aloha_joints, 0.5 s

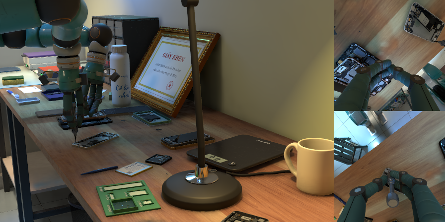R joints 119 53 -93 108 95 -73 20, 470 -79 65, 1 0 -100, 52 86 0, 4, tips 0 -11 144, 12 10 146, -12 11 146. L joints 100 38 -64 66 -84 96 -89, 552 70 53, -28 -13 -95, -70 -65 29, 0, tips 0 5 145, 12 -3 147, -12 -5 146. Torso joints 383. Base. Camera 172 -1256 391, 43 87 -25, 90 -45 -2
[1.751, 0.667, -1.120, 1.155, -1.462, 1.675, -1.545, 0.00, 0.000, 0.005, 0.145, 0.012, -0.003, 0.147, -0.012, -0.005, 0.146, 2.078, 0.926, -1.632, 1.882, 1.656, -1.267, 0.352, 0.03, 0.000, -0.011, 0.144, 0.012, 0.010, 0.146, -0.012, 0.011, 0.146, 0.383, 0.000, 0.000, 0.000]

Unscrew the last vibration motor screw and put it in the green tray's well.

[1.753, 0.668, -1.119, 1.155, -1.461, 1.676, -1.545, 0.00, 0.000, 0.003, 0.144, 0.012, -0.001, 0.146, -0.012, -0.004, 0.145, 2.057, 0.930, -1.607, 1.876, 1.645, -1.285, -0.691, 0.00, 0.000, 0.009, 0.134, 0.012, -0.005, 0.139, -0.012, -0.009, 0.136, 0.382, 0.000, 0.000, 0.000]
